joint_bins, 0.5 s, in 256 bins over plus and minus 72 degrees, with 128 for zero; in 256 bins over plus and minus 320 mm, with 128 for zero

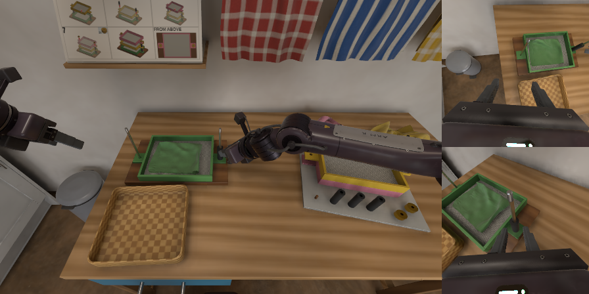R joints 84 42 -97 105 -35 -22 -79, 578 -19 100, 54 45 -71, 64 -77 0, 32. L joints 134 88 -110 114 -85 9 -74, 466 385 254, 42 -17 -89, -23 -97 8, 69. Torso joints 684. Base. Head 0 47. Camera 135 2 595, 68 0 -73, 0 -100 0

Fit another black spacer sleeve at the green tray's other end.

132 148 129 152 117 112 147 74 128 128 128 128 128 128 128 159 128 128 128 128 128 128
